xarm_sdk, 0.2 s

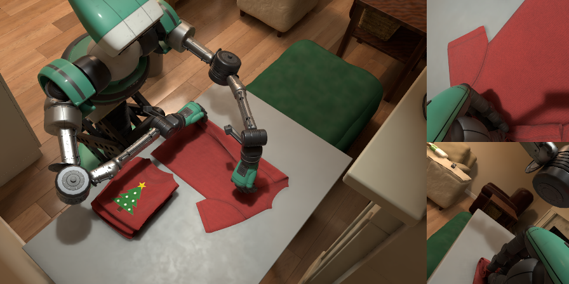R 353 104 804, 1 43 -90, 5 90 43, 0, tips 14 41 124, 21 54 126, 3 53 124, -13 53 122, -28 55 110. L 659 7 805, 21 41 -89, 4 90 43, 0, tips 12 -45 123, 21 -52 125, 3 -56 126, -13 -53 122, -28 -54 110. Base. Camera 897 -596 1952, -31 47 -83, 79 61 5
right.set_servo_cartesian([353.1, 103.6, 804.4, 154.5, -0.4, 177.2])
right.set_gripper_position(0)
right.move_thumb(13.9, 41.5, 124.0)
right.move_index(21.3, 54.3, 126.4)
right.move_middle(2.9, 52.8, 124.4)
right.move_ring(-13.4, 53.4, 122.5)
right.move_little(-28.3, 54.9, 110.0)
left.set_servo_cartesian([658.9, 7.4, 805.0, 154.4, 9.7, 172.7])
left.set_gripper_position(0)
left.move_thumb(11.9, -45.3, 123.0)
left.move_index(21.0, -51.9, 125.5)
left.move_middle(3.5, -56.4, 125.9)
left.move_ring(-13.0, -52.6, 121.7)
left.move_little(-28.4, -54.4, 110.1)
base.move(0.0, 0.0, 0.0)

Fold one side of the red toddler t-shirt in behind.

right.set_servo_cartesian([353.2, 98.9, 805.5, 158.6, -0.1, 177.2])
right.set_gripper_position(217)
right.move_thumb(14.9, 24.5, 124.0)
right.move_index(21.5, 65.8, 125.4)
right.move_middle(3.8, 66.8, 124.3)
right.move_ring(-12.7, 64.9, 121.9)
right.move_little(-28.3, 69.9, 110.0)
left.set_servo_cartesian([658.9, 2.6, 806.0, 159.0, 9.5, 173.5])
left.set_gripper_position(226)
left.move_thumb(14.9, -24.3, 124.0)
left.move_index(21.0, -68.9, 125.5)
left.move_middle(4.5, -68.4, 124.9)
left.move_ring(-12.0, -63.6, 121.7)
left.move_little(-27.4, -69.3, 109.1)
base.move(-0.1, 0.0, 0.0)
